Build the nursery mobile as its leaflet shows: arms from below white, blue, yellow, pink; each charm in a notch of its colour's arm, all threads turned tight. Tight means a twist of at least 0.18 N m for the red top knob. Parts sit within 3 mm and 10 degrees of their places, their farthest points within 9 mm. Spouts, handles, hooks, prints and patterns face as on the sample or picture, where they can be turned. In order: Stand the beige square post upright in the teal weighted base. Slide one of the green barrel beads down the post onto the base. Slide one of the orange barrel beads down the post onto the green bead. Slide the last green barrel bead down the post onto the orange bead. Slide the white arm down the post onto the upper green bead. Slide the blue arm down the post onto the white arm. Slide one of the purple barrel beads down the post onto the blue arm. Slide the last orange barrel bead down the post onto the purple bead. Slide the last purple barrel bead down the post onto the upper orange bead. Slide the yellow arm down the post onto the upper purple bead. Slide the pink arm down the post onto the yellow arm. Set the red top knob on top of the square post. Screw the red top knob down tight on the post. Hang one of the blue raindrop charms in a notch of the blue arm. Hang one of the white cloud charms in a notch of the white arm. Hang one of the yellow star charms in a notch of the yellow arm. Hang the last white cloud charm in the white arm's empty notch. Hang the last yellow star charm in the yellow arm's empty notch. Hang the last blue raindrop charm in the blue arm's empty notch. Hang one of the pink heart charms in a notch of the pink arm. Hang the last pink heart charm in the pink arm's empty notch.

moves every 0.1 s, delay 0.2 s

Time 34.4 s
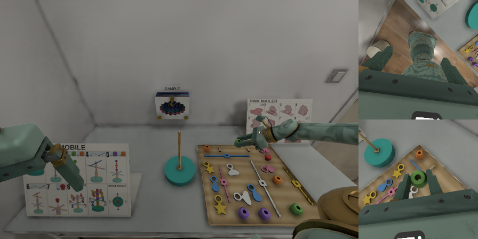C534 R566613364433566535547500588036e623540285 L439559271501600499589500546110e386497223 E473534

R451473491500490500500
R451473491500490500500
R451472491500490500500
R451472492499490501500
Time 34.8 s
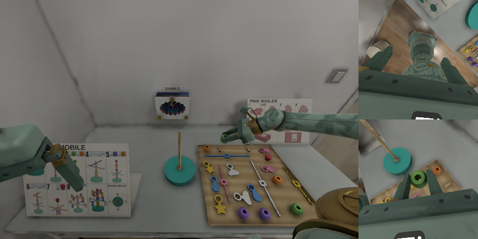C534 R548603361429566527535500593036e622540287 L439559271501600499589500546110e386497223 E473534

R452471492500490501500
R453470491500489500500
R455468491500488500500
R455467492500488500500e477512529
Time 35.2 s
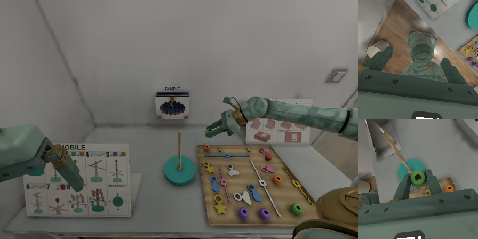C534 R527591357426565516521500598036e618545294 L439559271501600499589500546110e386497223 E473534

R455468492500489500500e472510531
R454471492500490500500e469508531
R455479492500492501500
R458486493500495501500
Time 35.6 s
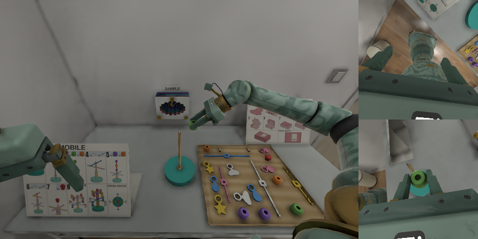C534 R508577354425566503504500600036e608551306 L439559271501600499589500546110e386497223 E473534

R467491494500497500500
R478494495
R489497497500499501500
hold
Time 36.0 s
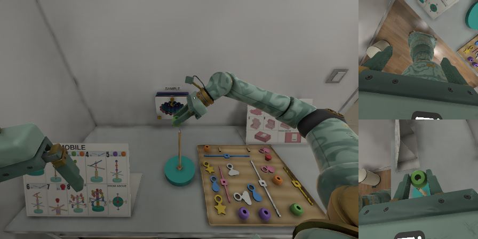C534 R491572351425566497497501600036e594554318 L439559271501600499589500546110e387497223 E473534

hold
hold
R508501497500500499500
R515502494
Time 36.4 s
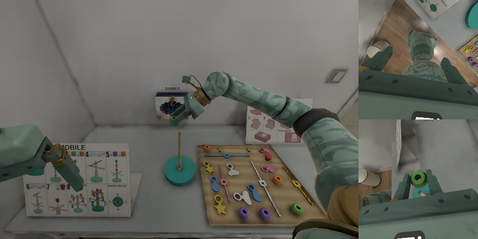C534 R490571351424565497496501600036e593554318 L439559271501600499589500546110e386497223 E473534

R515505494
R511509495
R505511498
R501510499
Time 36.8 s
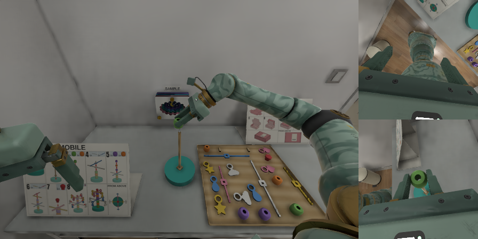C534 R495573349425566497497501600036e597554316 L439559271501600499589500546110e386497223 E473534

R500509499
R500509499501500500500
R500509499
R500509500
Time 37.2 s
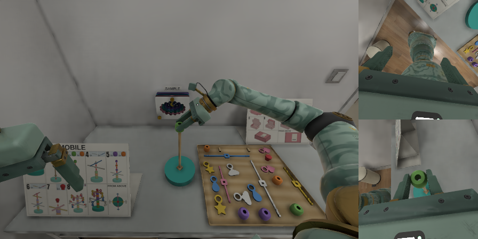C534 R496578349425566497496500600036e599555314 L439559271501600499589500546110e386497223 E473534

hold
hold
hold
R501510498
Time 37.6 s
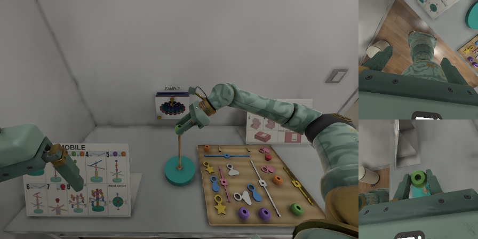C534 R496581349425566497497500600036e599556314 L439559271501600499589500546110e386497223 E473534

R502523498
R501535499
R501541500
R500546499
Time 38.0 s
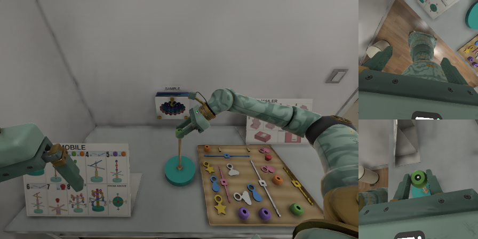C534 R496589348425566497496500600036e600558313 L439559271501600499589500546110e386497223 E473534

R500548499
R500549500
R501549500
R501549499
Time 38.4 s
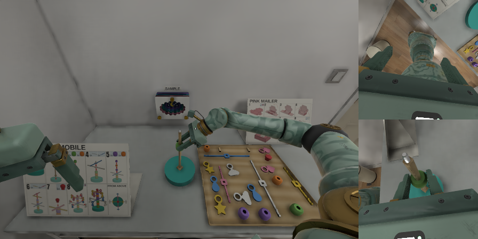C534 R496607348425566497496500600036e600563312 L439559271501600499589500546110e386497223 E473534

R501548499
R500543500
R500536500
R501527500
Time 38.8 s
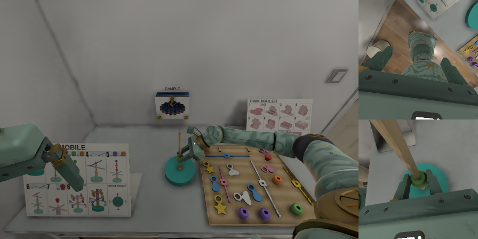C534 R496628348425566497497500600036e597572311 L439559271501600499589500546110e386497223 E473534

R500517500501501500514
R500508500
hold
hold
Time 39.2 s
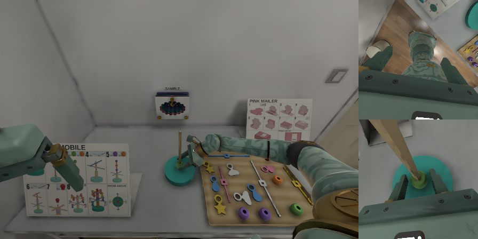C534 R496638349425566498497499600050e594578310 L439559271501600499589500546110e386497223 E473534

hold
hold
R509495500
R519490501
R530487505500502500500
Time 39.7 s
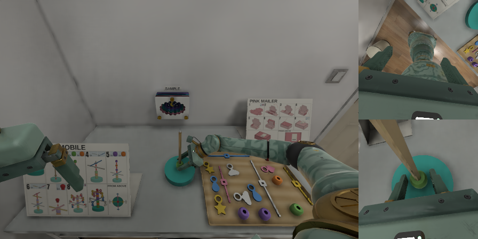C534 R497638349425566499497499600050e595577309 L439559271501600499589500546110e387497223 E473534

R536488511500505500500
R539494521500510500500
R539501531500515501500
R540504536500517501500
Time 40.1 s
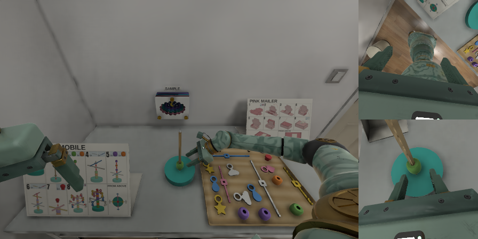C534 R511634354425566505505499600050e603571305 L439559271501600499589500546110e386497223 E473534

R540504537500518500497
R540504536500518500500
R539504536500518500500
R536504532500516500500
